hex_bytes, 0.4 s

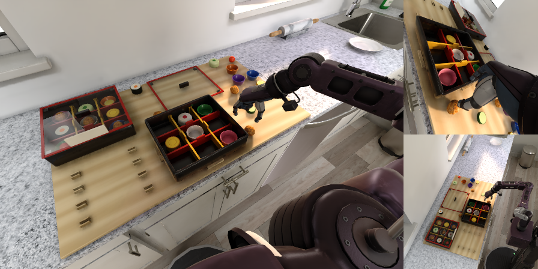R 136 397 386, -1 100 0, -91 -1 41, 35, tips 13 6 105, 13 72 105, 5 36 62, -8 34 55, -18 33 50. Base. Camera 1419, 0 78 62, 100 0 0

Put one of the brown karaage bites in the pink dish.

7727349178008008518F8800800800800800800800800800800800800800800800800800800
